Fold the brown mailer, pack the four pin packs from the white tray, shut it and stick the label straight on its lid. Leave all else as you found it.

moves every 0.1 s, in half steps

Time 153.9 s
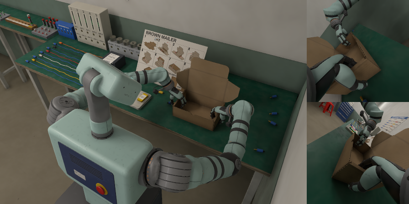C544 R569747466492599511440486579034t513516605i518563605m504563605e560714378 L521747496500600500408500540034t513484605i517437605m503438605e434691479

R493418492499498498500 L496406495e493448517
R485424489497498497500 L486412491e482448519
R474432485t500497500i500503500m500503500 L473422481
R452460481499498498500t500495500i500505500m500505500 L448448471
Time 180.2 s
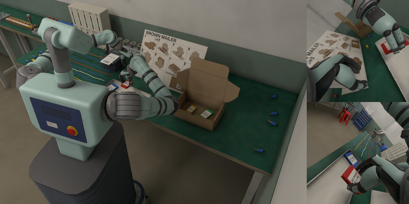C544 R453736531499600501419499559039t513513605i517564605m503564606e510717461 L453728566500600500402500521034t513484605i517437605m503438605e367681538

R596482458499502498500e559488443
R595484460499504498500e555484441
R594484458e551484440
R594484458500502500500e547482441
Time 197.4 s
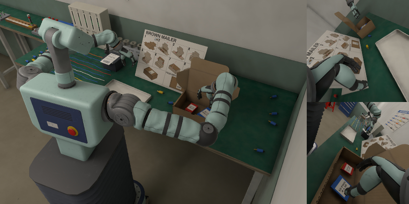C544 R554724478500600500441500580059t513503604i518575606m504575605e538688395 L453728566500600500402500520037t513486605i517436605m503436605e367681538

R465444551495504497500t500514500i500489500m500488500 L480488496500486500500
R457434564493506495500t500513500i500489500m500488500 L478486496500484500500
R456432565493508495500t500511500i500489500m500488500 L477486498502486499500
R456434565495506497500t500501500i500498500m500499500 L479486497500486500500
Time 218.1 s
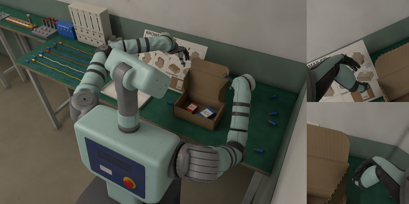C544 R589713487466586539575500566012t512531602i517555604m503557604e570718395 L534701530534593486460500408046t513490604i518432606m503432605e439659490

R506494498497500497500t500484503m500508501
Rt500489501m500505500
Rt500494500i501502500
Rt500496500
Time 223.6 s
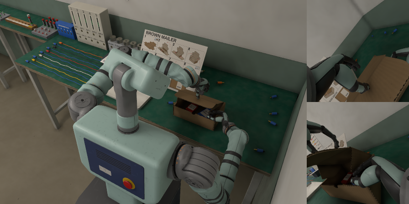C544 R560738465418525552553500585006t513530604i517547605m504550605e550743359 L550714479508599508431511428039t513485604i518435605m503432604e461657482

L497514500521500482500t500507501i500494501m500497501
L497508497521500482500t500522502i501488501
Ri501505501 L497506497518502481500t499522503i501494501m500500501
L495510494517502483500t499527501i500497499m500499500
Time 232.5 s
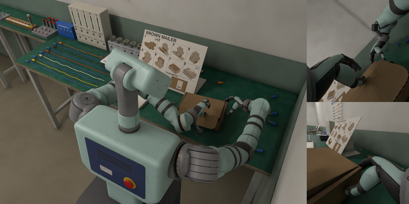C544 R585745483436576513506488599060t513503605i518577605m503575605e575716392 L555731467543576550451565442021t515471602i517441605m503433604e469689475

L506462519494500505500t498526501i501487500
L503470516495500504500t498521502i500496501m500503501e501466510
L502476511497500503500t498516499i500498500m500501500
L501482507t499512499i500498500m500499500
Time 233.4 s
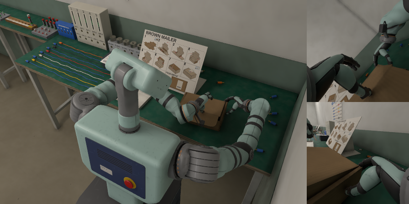C544 R585745483436576513506487599060t513503605i518576606m503575605e575716392 L556724471540579547449562440061t512502603i518428605m503429605e468682478

L495500497494494505500t500508500i500489500m500488500
L492500494489488509500t501514498i500488500m500484500
L492502494485486510500t501514496i500491499m500488499
L492504494485488510500i500493498
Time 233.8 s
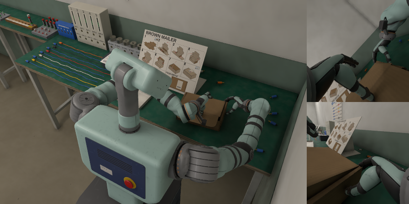C544 R585745483436576513506488599060t513503605i518576605m503575605e575716392 L555726470532584543450554432081t513513602i518415605m503413606e469684477

L490508485482492513500i500496499m500497500e506500495
L490512479476496515500t501501499e505496496
Ri500496500 L492518478475500517500t501498500e503500497
L490524479478500514500t500496501e503504497
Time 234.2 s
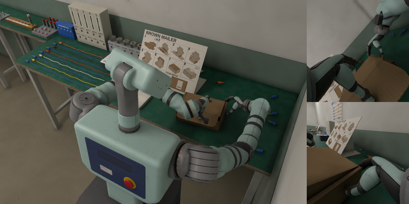C544 R585745483436576513506487599060t513503605i518576605m503575605e575716392 L553729466520593529447536423081t514517600i518411604m503410605e470684476

R497496497 L491528484484500512500t499496502
L494530487488500508500t497496502
L496530493503500497500t501497501
L497528500516500488500t502497501
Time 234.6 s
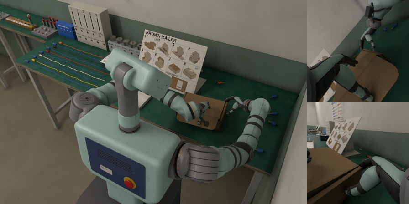C544 R585745483436576513506488599060t513503605i518576605m503575605e575716392 L552736463515596522446526420081t512512602i518411604m503410605e471687475

L498522504522500486500t504497501
Ri501496500 L499514508522500486500
L501508510518500487500t502495501
L503502513515500490500t502494501
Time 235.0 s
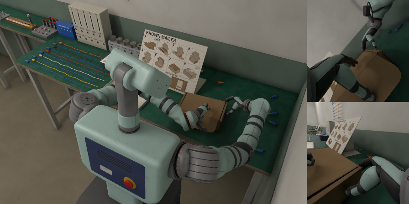C544 R585745483436576513506488599060t513503605i518576605m503575605e575716392 L553741465525590537450545426081t515512602i518411604m503410605e470692473

L504494517512500492500t502494501
L504488517508500493500t502494502
L504480517506500495500t501493502e502482506
Ri500495501 L504476517t499491502
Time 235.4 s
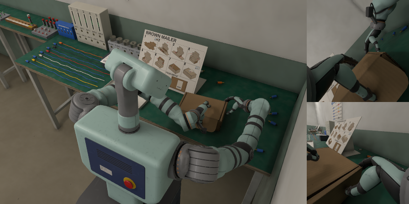C544 R585745483436576513506488599060t513503605i518577605m503575605e575716392 L554738468529586542451551429081t518514602i518411604m503410605e471691473

Ri500494501 L502484511t498488503
L500492506t498488503
Lt497488503
Lt497487503
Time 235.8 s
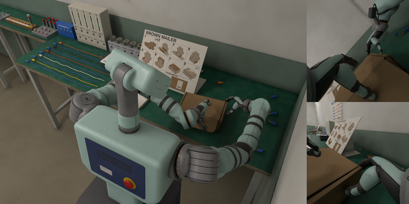C544 R585744483436576513506488599060t513503605i518576605m503575605e575716392 L554737469529586542451551429081t517512603i518411604m503410605e471689474

Lt497487502
Ri500494500 L497496503t496488502
L493490492498500501500t496490502
R499496498t500497500i501497501m500504500 L491480484495500504500t496494501
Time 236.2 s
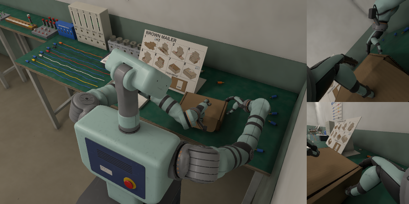C544 R585745483436576513506488599060t513503605i517576605m503575605e575716392 L554736468528587541451550428081t515507604i518411604m503410605e470689474

R510492499502504506500t500495500i501500501m500505500 L491466484492500507500t497497500
R523486496506510510500t500497500i501499501m500503500 L494450490490500506500t498501498e499472508
R530474482513516515500t500494500i500507500m500506500 L497436500488502508500t499503498e498456513
R528466468519520518500t500490499i499511499m500510500 L502428509487502509500t499495502i500503501m500503500e495450515
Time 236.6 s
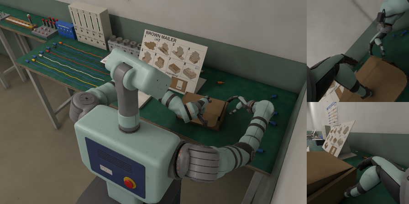C544 R590742482432570522514483598068t513498605i518577606m503581605e576716390 L553727466524591534448541425081t512504603i518411604m503410605e470684476

R514466458523522520500i499512498 L502430511488502508500t500490502i500508501m500509500
R500470455523522520500 L502438514492502507500t501492501i500511501m500512500
R490472455523522520500 L501442520494502505500t501498500i500512500m500511500
R483474456524522521500 L503444521493500504500t500499500i500509500m500510500
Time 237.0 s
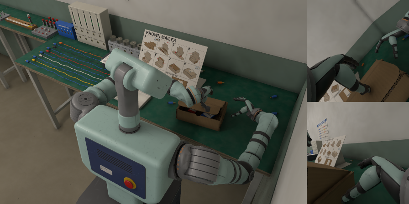C544 R591735473429554544534471590081t513490603i517588605m503589605e572728375 L554713469519594527445533423061t513496605i518423606m503422605e468675479

R476478460523522523500 L504446523493500504500t500498500i500504500m500505500
R471482467523522523500e434550464 L504448526493500504500i500502500m500504500
R475488474524522521500 L507450529494502505500t500498500
R483492480523522520500 L506452532494502505500i500502500
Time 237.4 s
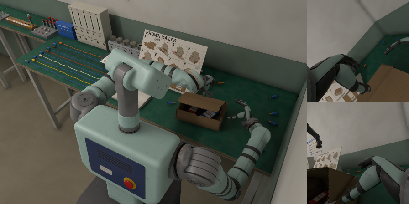C544 R587731467430536562551464578081t513490603i517588604m503589605e559739366 L556703474516596522444527422055t513495605i518428606m503427606e468668479

R491496489513512512500 L505464524493500504500t501488499i500509499m500505499
L502476514493500504500t500501500i500500499m500501500
R497498500501500502500 L500486506t500501500i500498500m500499500
hold
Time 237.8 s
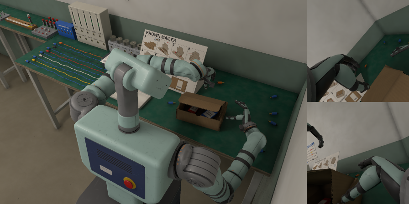C544 R586731466433526570560462571081t513489603i517588604m503589605e554741365 L557697479512598517442521421049t513492605i518430605m503430605e468665479

hold
hold
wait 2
R497496500
R496496501
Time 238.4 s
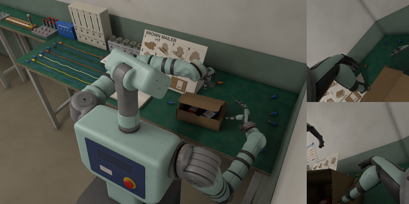C544 R586731466433526570560462571081t513489603i517588604m503589605e554741365 L557697479512598517442521421051t513493605i518429605m503429605e468665479

hold
hold
hold
L482504470502500499500
L467512444505502496500e491496505
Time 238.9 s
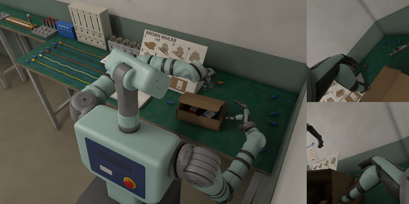C544 R586731466433526570560462571081t513489603i517588604m503589605e554741365 L556698476513598517442522421051t513493605i518429605m503429605e467665480

L463518437506502495500e497498503
L466524440506500498500
L472536447506500498500
L479548457505502496500
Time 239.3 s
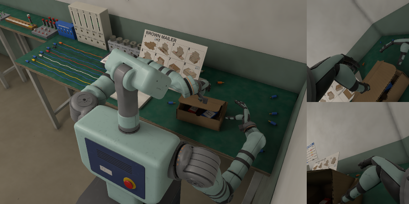C544 R586731466433526570560462571081t513489603i517588604m503589605e554742365 L549704464516596522443527423051t513493605i518429605m503429605e467666480

L487560476505502496500
L493560495
L499534508502500499500
L505502514502500499500
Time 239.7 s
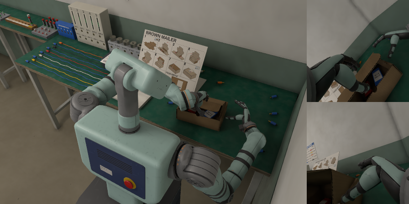C544 R586731466433526570560462571081t513489603i517588604m503589605e554742365 L548715462519595524442531424051t513493605i518429605m503429605e468674479

L506478519
L506466519
L507460520
R494496500 L508458525
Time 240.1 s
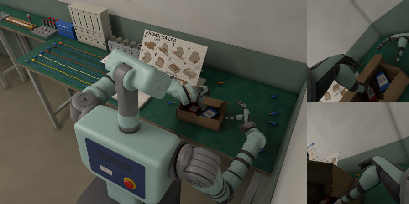C544 R586731466433526570560462571081t513489603i517588604m503589605e554742365 L550710466519595525443531424052t513493605i518429605m503429605e467671480

R476498505e495502494 L508460525
R454500511e489504488 L508466522
R448498516e485504495 L503480513
R455496521e491502502 L498492504
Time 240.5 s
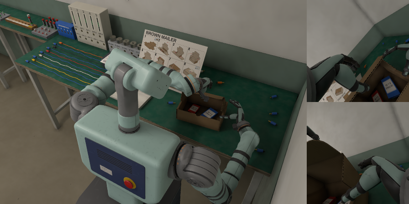C544 R579731468433526570560462571081t513489603i517588604m503589605e551743363 L553703471519595524443531424052t513493605i518429605m503429605e466667480

R477488523e505498512
R497478521e513492518 L497494497
R503478516 L494476490
R504482510 L490460485
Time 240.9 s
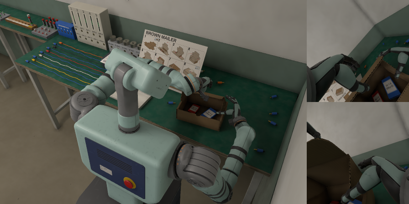C544 R576728473433526570560462571081t513489603i517588604m503589605e553741366 L552701470519595525443531424052t513493605i518429605m503429605e466666480

L496456498497500503500
L505462514492500507500
L512480529492500507500
L516498537491500505500
